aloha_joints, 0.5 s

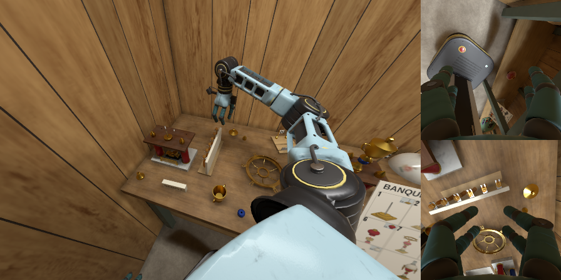R joints 65 70 -51 85 -100 105 -92, 476 -461 980, -1 0 -100, 22 -98 0, 38, tips 18 -27 132, 19 27 131, -19 27 131, -19 -27 131. L joints -42 12 0 132 -150 81 -40, 240 171 709, 11 -37 -92, 67 -65 35, 112, tips 19 66 131, 19 -66 131, -19 -66 131, -19 66 131. Torso joints 672. Base. Head -42 45. Camera 113 -55 1375, 53 -47 -71, -67 -74 0
[-0.728, 0.204, -0.001, 2.308, -2.621, 1.409, -0.698, 1.00, 0.019, 0.066, 0.131, 0.019, -0.066, 0.131, -0.019, -0.066, 0.131, -0.019, 0.066, 0.131, 1.135, 1.227, -0.884, 1.482, -1.742, 1.832, -1.612, 0.34, 0.018, -0.027, 0.132, 0.019, 0.027, 0.131, -0.019, 0.027, 0.131, -0.019, -0.027, 0.131, 0.672, 0.000, 0.000, 0.000, -0.731, 0.784]

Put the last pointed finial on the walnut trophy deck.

[-0.727, 0.204, -0.002, 2.308, -2.621, 1.410, -0.698, 1.00, 0.019, 0.066, 0.131, 0.019, -0.066, 0.131, -0.019, -0.066, 0.131, -0.019, 0.066, 0.131, 0.916, 1.375, -0.925, 1.351, -1.691, 1.544, -1.443, 0.34, 0.018, -0.027, 0.131, 0.019, 0.028, 0.132, -0.019, 0.027, 0.131, -0.019, -0.026, 0.131, 0.672, 0.000, 0.000, -0.001, -0.732, 0.783]
